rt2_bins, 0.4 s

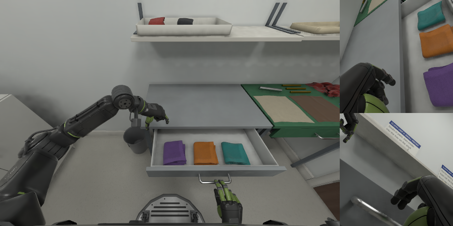R 210 -208 699, 92 1 -40, 40 0 92, 43, tips 15 20 124, 23 78 125, 6 77 125, -10 40 65, -21 39 59. L 438 58 853, 5 2 -100, -38 93 0, 58, tips 15 3 125, 15 -97 126, 6 -43 74, -10 -40 66, -22 -39 60. Base. Head 0 46. Camera 101 -1 1285, 69 0 -72, 0 -100 0

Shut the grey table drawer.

0 141 128 124 128 128 128 156 128 130 127 128 126 128 128 126 128 128 128 129 127 128 128 128 128 128 128 128 128 102 128 128 128 128 128 128 128 128 128 128 128 128 128 128 128 128 128 128 128 128
